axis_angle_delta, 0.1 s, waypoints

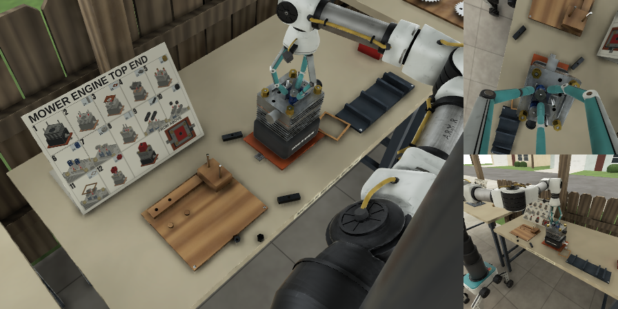R 420 -647 227, 0 0 -100, 95 -33 0, 31, tips 0 -23 200, 19 11 199, -19 11 199. Base. Camera 8 103 1024, 40 -48 -79, -77 -64 0

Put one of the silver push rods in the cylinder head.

position: 0.0 0.0 0.0; gripper: 3.1; index: -0.1 -0.2 -0.1; middle: 0.0 0.1 0.0
base: 0.0 0.0 0.0
